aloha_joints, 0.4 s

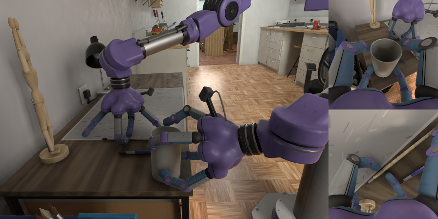R joints 55 14 22 37 -91 -29, 738 -429 4, 4 2 -100, 74 68 5, 26, tips 0 -23 163, 147 0 157, 0 23 163, -146 0 157. L joints 50 -18 14 84 -54 47, 754 -203 74, 34 -86 -37, -56 -50 66, 105, tips 0 73 179, 51 0 178, 2 -52 178, -55 2 179. Camera 1024 119 361, -59 -71 -39, -75 66 -6
[0.872, -0.306, 0.253, 1.460, -0.936, 0.821, 0.54, 0.000, 0.073, 0.179, 0.051, 0.000, 0.178, 0.002, -0.052, 0.178, -0.055, 0.002, 0.179, 0.956, 0.238, 0.392, 0.642, -1.584, -0.507, 0.13, 0.000, -0.023, 0.163, 0.147, 0.000, 0.157, 0.000, 0.023, 0.163, -0.146, 0.000, 0.157]

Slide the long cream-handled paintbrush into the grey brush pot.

[0.873, -0.306, 0.252, 1.462, -0.936, 0.820, 0.52, 0.000, 0.073, 0.179, 0.049, 0.000, 0.177, 0.000, -0.048, 0.178, -0.049, 0.000, 0.178, 0.968, 0.236, 0.357, 0.625, -1.549, -0.523, 0.13, 0.000, -0.023, 0.163, 0.148, 0.000, 0.156, 0.000, 0.023, 0.163, -0.146, 0.000, 0.158]
